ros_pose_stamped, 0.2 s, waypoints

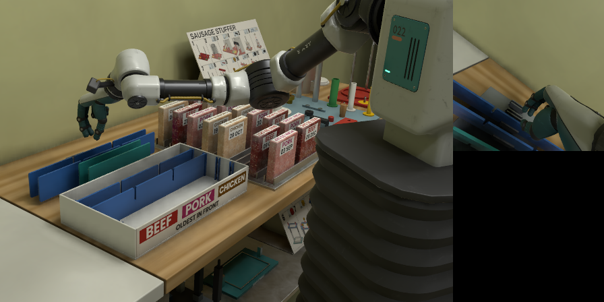R 441 -633 112, 5 -7 -100, 50 -86 9, 12, tips 15 33 124, 23 60 125, 6 60 125, -10 40 66, -21 39 60. Base. Camera 723 692 638, -41 -83 -39, -91 42 6
pose: {position: {x: 0.4411, y: -0.6332, z: 0.1116}, orientation: {x: 0.964, y: 0.262, z: 0.013, w: 0.041}}
gripper: {position: 0.0124}
thumb: {thumb_x: 0.0150, thumb_y: 0.0329, thumb_z: 0.1240}
index: {index_x: 0.0233, index_y: 0.0602, index_z: 0.1254}
middle: {middle_x: 0.0059, middle_y: 0.0604, middle_z: 0.1252}
ring: {ring_x: -0.0096, ring_y: 0.0403, ring_z: 0.0658}
little: {little_x: -0.0211, little_y: 0.0386, little_z: 0.0595}
base: {forward: 0.0000, left: 0.0000, turn_left: 0.000}

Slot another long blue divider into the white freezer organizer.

pose: {position: {x: 0.4413, y: -0.6329, z: 0.0957}, orientation: {x: 0.964, y: 0.262, z: 0.013, w: 0.041}}
gripper: {position: 0.0129}
thumb: {thumb_x: 0.0145, thumb_y: 0.0324, thumb_z: 0.1240}
middle: {middle_x: 0.0055, middle_y: 0.0605, middle_z: 0.1252}
ring: {ring_x: -0.0097, ring_y: 0.0398, ring_z: 0.0650}
little: {little_x: -0.0209, little_y: 0.0386, little_z: 0.0595}
